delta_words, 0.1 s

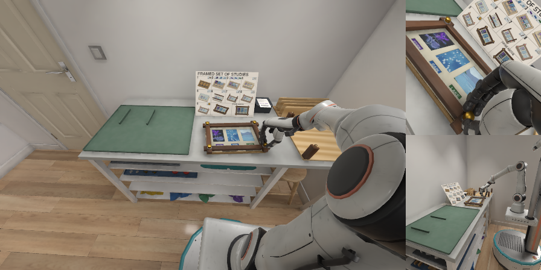R 334 535 475, -1 100 -2, -39 1 92, 12, tips 21 48 176, 34 80 178, 9 83 177, -14 58 83, -30 58 75. Base. Camera 609, 0 71 71, 100 0 0

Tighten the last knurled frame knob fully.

R up 1 cw 14 tipright 1 close 12t501507498i499495498m500496499r500501498l500501498 B500500500
